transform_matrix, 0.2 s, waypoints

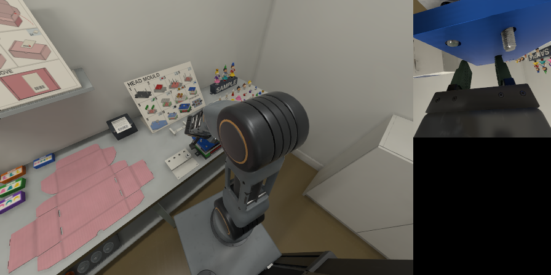R 392 -118 104, 17 -64 -75, 97 23 2, 48. Base. Head -27 49. Camera 9 131 612, 58 -30 -76, -45 -89 0
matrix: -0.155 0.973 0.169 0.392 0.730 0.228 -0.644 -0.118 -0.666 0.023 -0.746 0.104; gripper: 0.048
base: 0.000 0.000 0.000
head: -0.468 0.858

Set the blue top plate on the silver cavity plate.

matrix: -0.147 0.973 0.178 0.392 0.733 0.228 -0.642 -0.117 -0.665 0.036 -0.746 0.100; gripper: 0.038
